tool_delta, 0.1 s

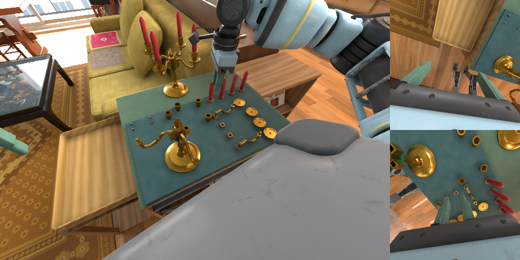R 74 300 408, -5 100 -3, -10 2 100, 25. L -370 228 94, 0 100 0, 85 0 53, 110. Base. Head -32 54. Camera 534, 0 81 59, 100 0 0

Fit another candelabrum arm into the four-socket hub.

R478528538500500476500 L500500500 B500500500
